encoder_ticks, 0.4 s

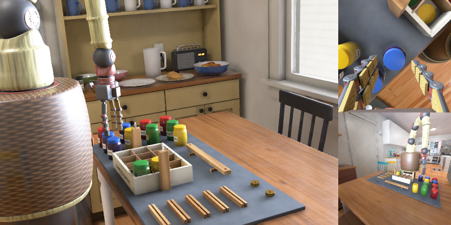R joints -53 27 42 106 -3 5 90, 275 328 137, 0 -1 -100, -56 -83 0, 66. Torso joints 405. Camera 224 -1235 608, 17 95 -26, 98 -20 -7
1440,2351,2523,3255,2016,2109,3077,66,405

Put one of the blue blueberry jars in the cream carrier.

1442,2383,2536,3230,2011,2090,3079,66,405
